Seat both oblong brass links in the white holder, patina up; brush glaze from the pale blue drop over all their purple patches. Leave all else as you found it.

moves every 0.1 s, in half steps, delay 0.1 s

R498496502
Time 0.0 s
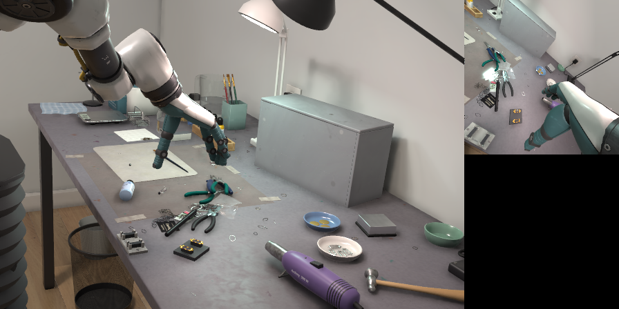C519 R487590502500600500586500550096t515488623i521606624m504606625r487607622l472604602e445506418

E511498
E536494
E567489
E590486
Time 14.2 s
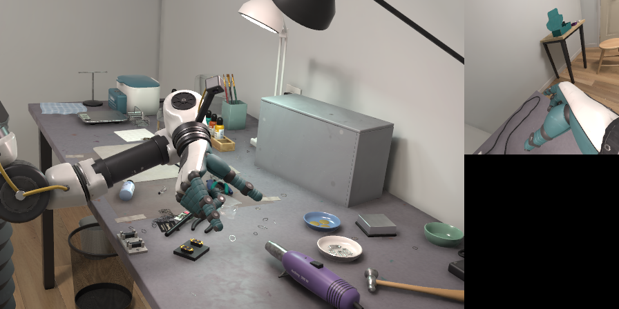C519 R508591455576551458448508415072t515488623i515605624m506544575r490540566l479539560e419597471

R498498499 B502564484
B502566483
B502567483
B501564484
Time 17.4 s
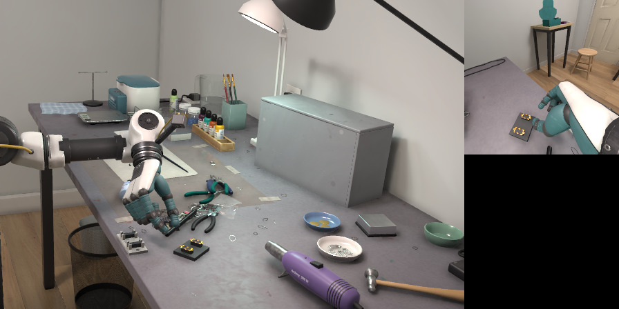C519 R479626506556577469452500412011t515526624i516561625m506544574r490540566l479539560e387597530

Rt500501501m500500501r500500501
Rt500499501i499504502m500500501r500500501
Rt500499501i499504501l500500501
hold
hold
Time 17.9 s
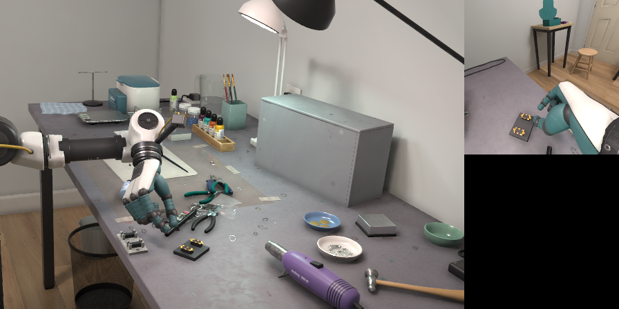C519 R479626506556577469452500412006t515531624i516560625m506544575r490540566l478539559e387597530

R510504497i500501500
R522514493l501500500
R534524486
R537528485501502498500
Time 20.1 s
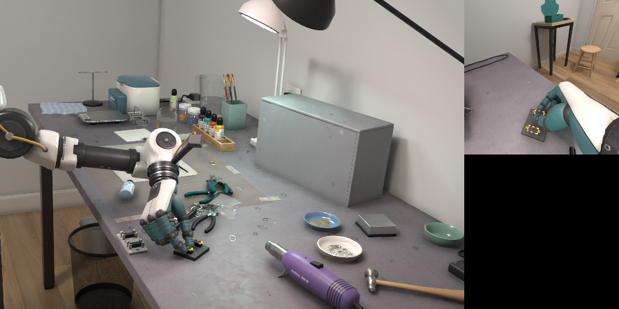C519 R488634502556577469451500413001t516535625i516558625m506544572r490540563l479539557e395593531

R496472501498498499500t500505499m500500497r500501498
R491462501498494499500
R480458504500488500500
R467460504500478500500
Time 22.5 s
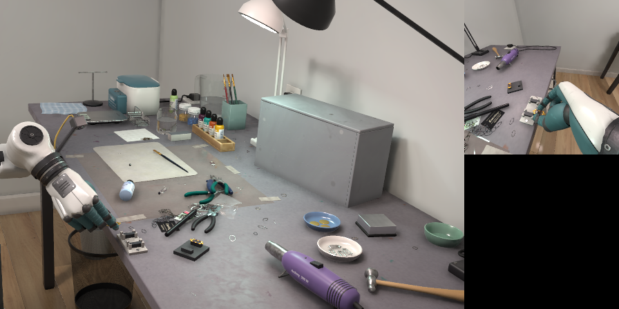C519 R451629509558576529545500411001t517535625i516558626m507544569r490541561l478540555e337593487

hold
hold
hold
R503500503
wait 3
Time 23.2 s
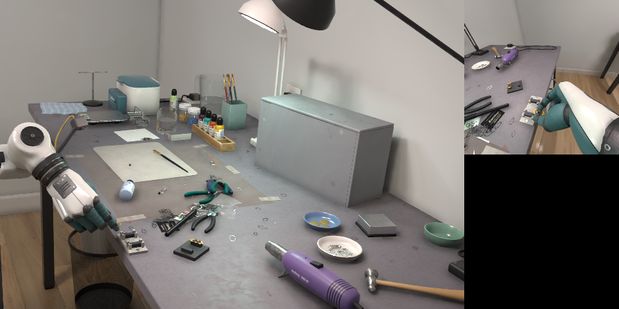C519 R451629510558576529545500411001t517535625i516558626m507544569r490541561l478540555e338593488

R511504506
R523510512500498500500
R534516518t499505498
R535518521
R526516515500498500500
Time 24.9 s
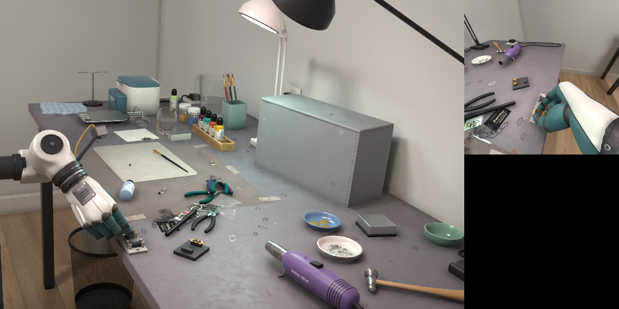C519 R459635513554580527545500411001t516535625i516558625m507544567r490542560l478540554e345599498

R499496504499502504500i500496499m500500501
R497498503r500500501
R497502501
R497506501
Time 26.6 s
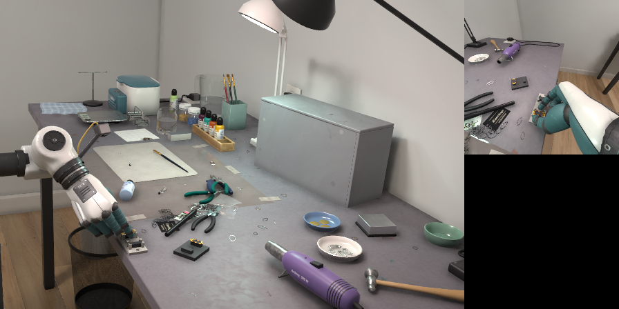C519 R458633513553581526544500410007t518531625i515562626m507544568r490542560l478540554e345599498

R519412506499522497500t498500500m500499504l500500503
R527400507499530497500t498500500r500500502l500500502
R533398507501536498500m500500502r500500502l500500502
R536408506501540498500t499500500m500500502
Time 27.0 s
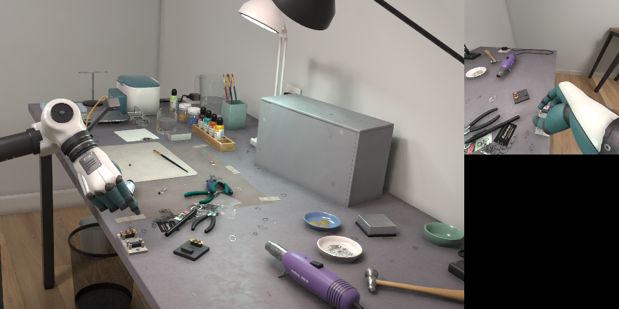C519 R462618513557580518532499405007t516531625i515563626m507543572r490542563l478540557e353601503

R538428507499540497500r500500502
R538450507499540497500r500499501
R538472507499540497500r500499501l501499501
R536492506499540496500r500499501
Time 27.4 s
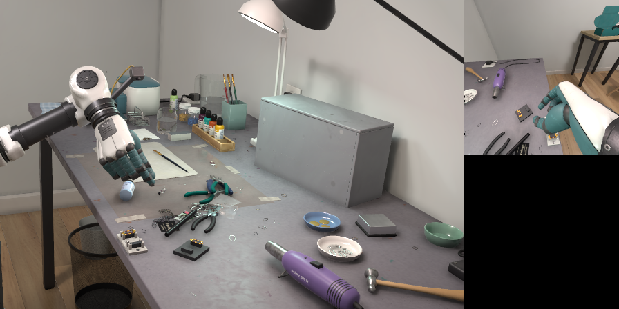C519 R469604514561579503506499400007t515531625i515563626m507543574r490541565l478540558e370603518

R536516506499540496500
R536536506499540496500m499501501
R534554505501538498500
R532568507501536498500
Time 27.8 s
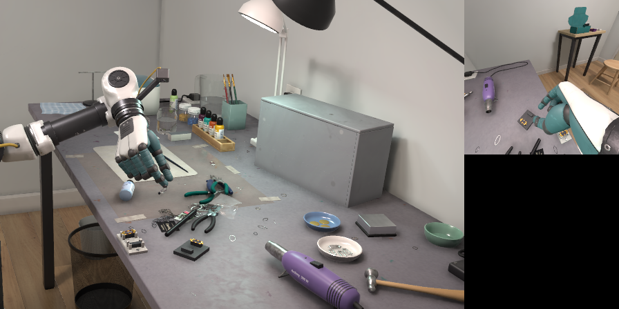C519 R477606514561578486479499402007t515531625i515563626m506543574r490540566l479539559e381600529

R528578505499532497500
R524578504499528497500
R518566502501522498500
R512546502501516498500
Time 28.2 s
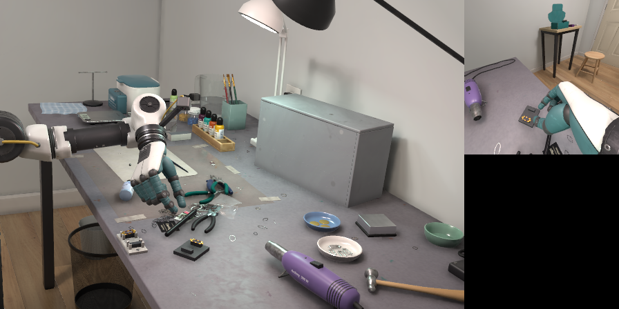C519 R483621514557577472458499409008t515531625i515563626m506544574r490540566l479539559e389596536

R504524501
hold
hold
hold
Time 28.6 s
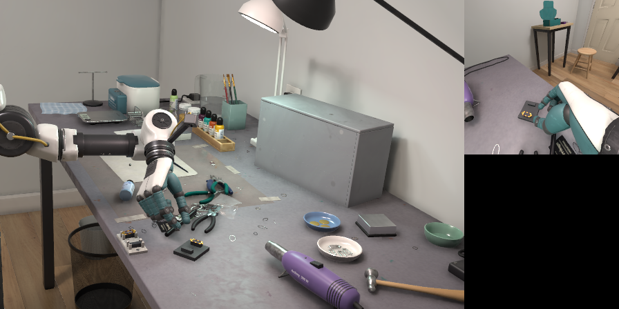C519 R484627514556577468452499412008t515531625i515563626m506544574r490540566l479539559e392594538

hold
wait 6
R506502494
R517510487
R528518480501500498500
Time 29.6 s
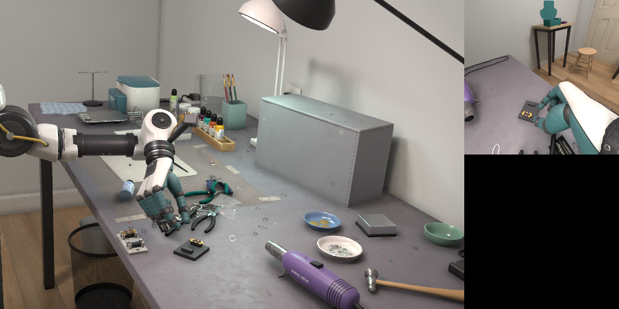C519 R485627514556577469452499412008t515531625i515563626m506544574r490540566l479539559e392594538

R532522481503500499500
R526518486
R516514491
R508512494
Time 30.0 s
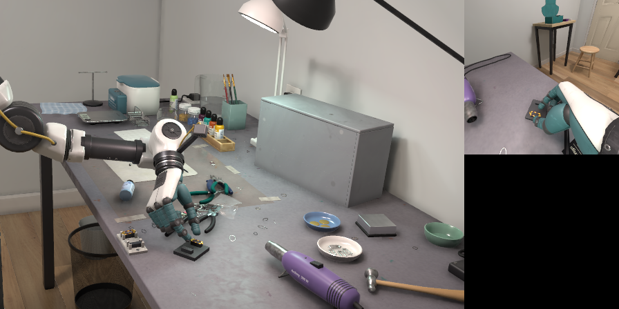C519 R491632510556577469452500412008t515531625i515563626m506544574r490540566l479539559e398590537

R503512497
R503506499
hold
hold
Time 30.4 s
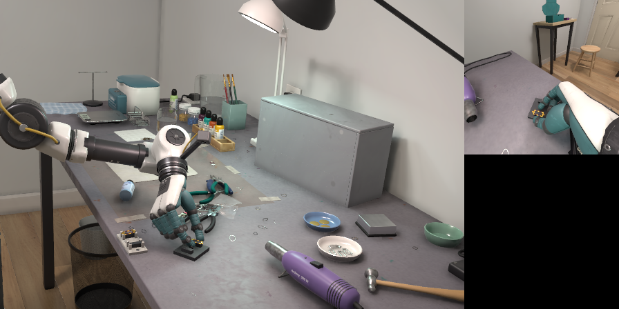C519 R492634509556577469452500412008t515531625i515562626m506544574r490540566l479539559e399589537

R497496501t500506500i501495500
hold
R497494501t500506500i501494500
R497494501t500502500
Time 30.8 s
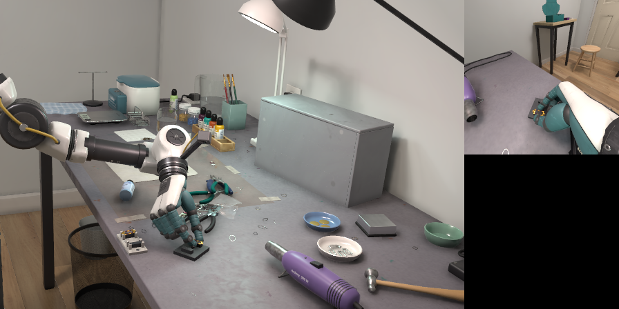C519 R492634509556577469452500412002t515535625i516559626m506544575r490540566l479539559e399589537

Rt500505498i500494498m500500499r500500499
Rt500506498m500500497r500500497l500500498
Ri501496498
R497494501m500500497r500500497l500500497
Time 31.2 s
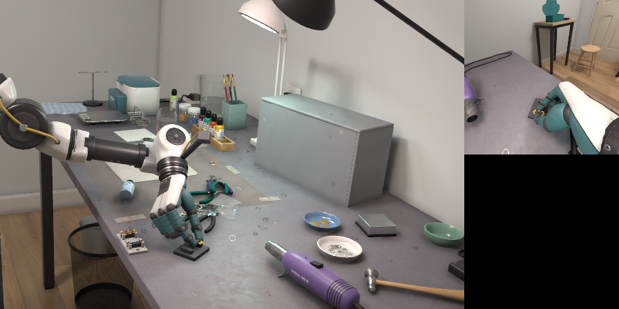C519 R492634509556577469452500412001t515535625i516558626m506544573r490540564l479539558e399589537

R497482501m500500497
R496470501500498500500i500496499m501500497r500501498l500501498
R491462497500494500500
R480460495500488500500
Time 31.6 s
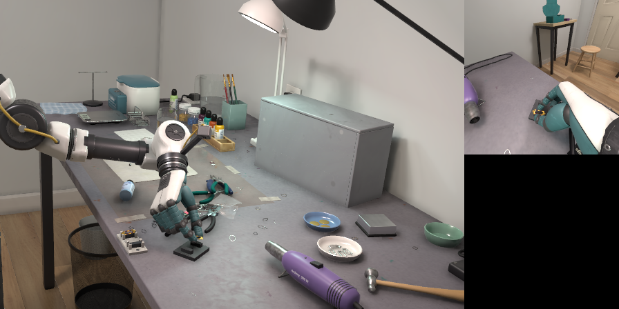C519 R492631509557577470453501412001t515535625i516558626m506544569r490541561l478540555e399589536

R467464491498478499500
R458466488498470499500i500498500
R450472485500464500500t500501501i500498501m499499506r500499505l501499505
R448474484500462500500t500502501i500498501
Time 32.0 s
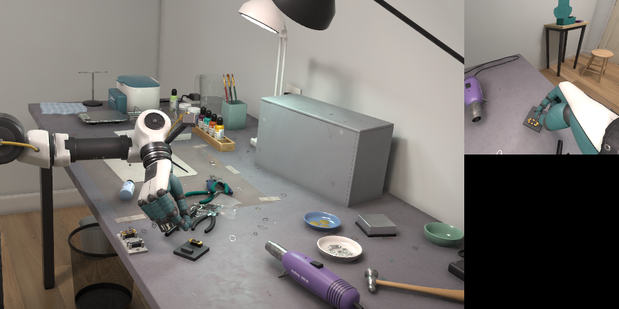C519 R486625508560577479467500406000t515540624i516554625m507544569r490541561l478540555e389596530

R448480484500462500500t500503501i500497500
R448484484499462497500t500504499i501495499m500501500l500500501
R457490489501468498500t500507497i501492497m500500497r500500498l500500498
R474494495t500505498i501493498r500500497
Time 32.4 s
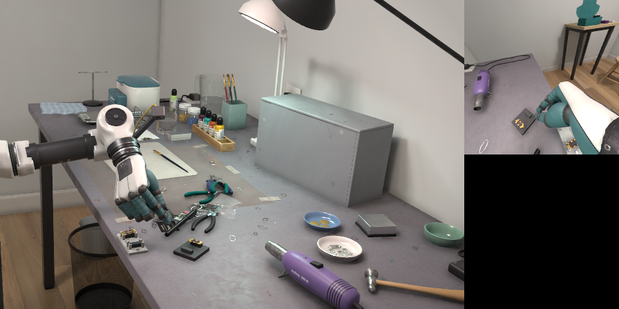C519 R477622505564577495491500400000t515541625i516553626m506544574r490540566l479539560e374601517

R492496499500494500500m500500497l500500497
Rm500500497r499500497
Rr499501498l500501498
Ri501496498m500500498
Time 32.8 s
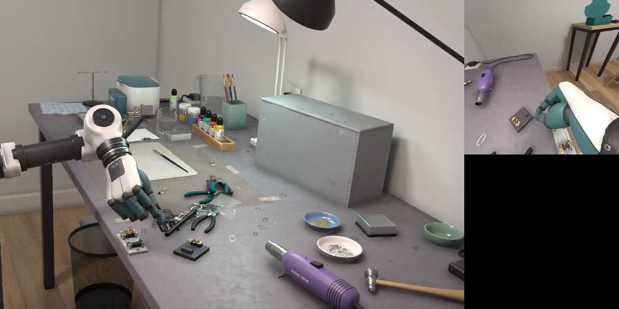C519 R475622505564577498497500400000t515540625i517551626m506543570r490540562l479539556e369602512

R499498502t501505498
R502500505500506500500t501500499i500502500m500500501r500500501l501500501
R509504511500512500500t500494500i498513502m500500504r500499503l501499503
R517508518500520500500t500491500i498517502m500500506r500499505l500498503
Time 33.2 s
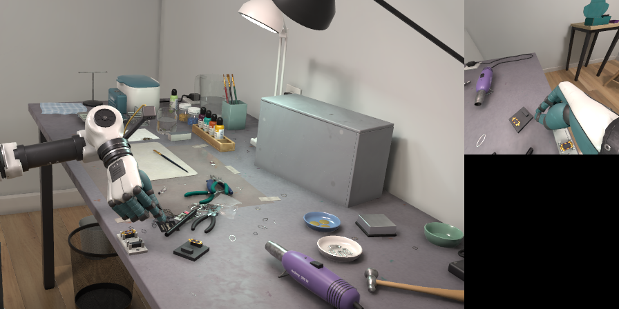C519 R475622505564577497494501400000t515538625i517550625m506543569r490541562l479540556e369602513

R524512523500528500500t500492500i498516501r500499503l500499502
R529516527500534500500i499510500r500500502l500500501
R531516527498534499500i500503498
R529514527498532499500i500499499
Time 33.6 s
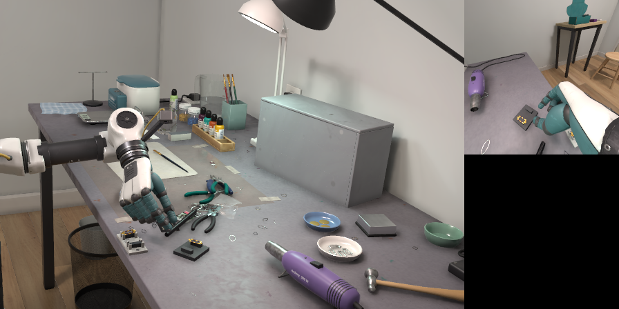C519 R481626509562577483473500404010t515530624i515565627m506543575r490540566l479539559e380600527

R524512523500528500500i500499499
R517508518500522500500
R511502512500514500500
hold
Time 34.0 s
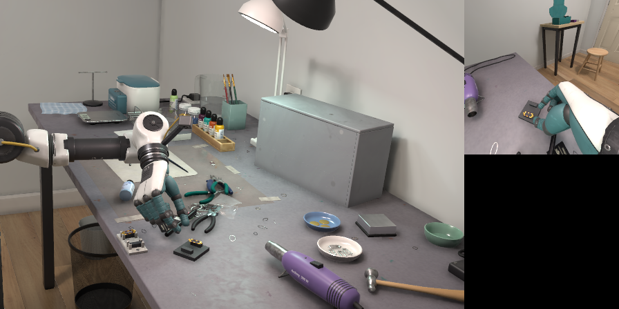C519 R485628512559577474459500409009t515529624i515564626m506543575r490540566l479539559e388596534

R499496502500502500500t500501500
hold
hold
hold
R508504496
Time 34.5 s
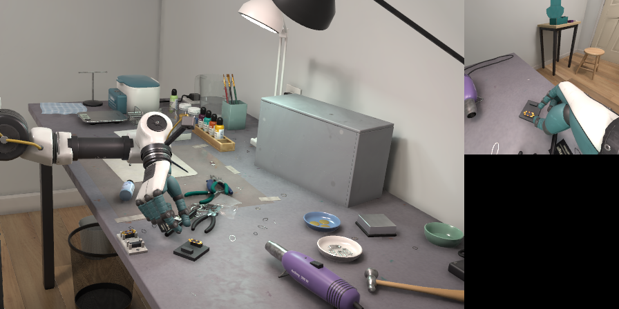C519 R485628513558577473458500409009t515530624i515564626m506543575r490540566l479539559e390595535

R518510491
R526516486
R526518486
R518516489
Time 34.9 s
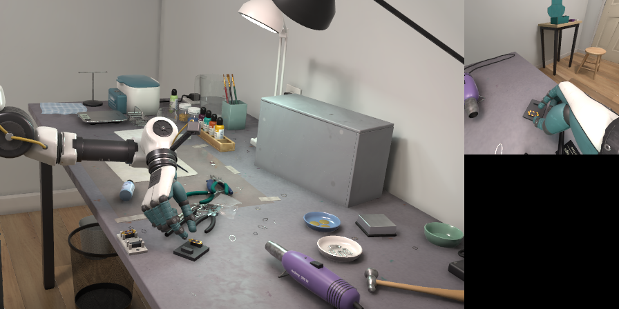C519 R489631511558577473458500409009t515530624i515564626m506543575r490540566l479539559e393594535

R510512495
R505510498
R503508499
R501504498
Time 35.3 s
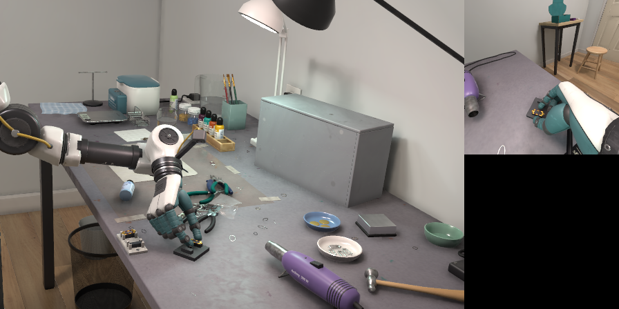C519 R492634510558577473458500409009t515530624i515564626m506543575r490540566l479539559e396592535

hold
hold
Ri499501500
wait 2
R497498501t500505500i500497501
hold
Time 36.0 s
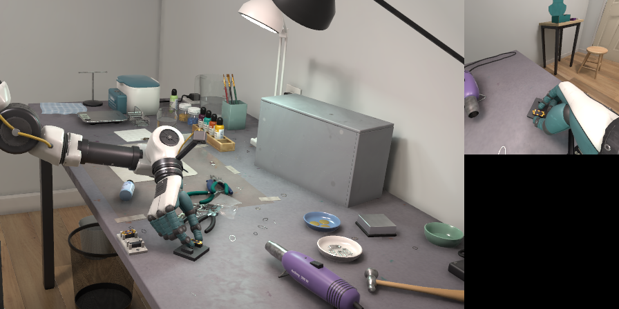C519 R492634509558576472458500409008t515530625i515563625m506543575r490540566l479539559e396591535

R497498501t500505500i500495500
Rt500501500i501493500
Ri501492500
Rt500502499i501495499
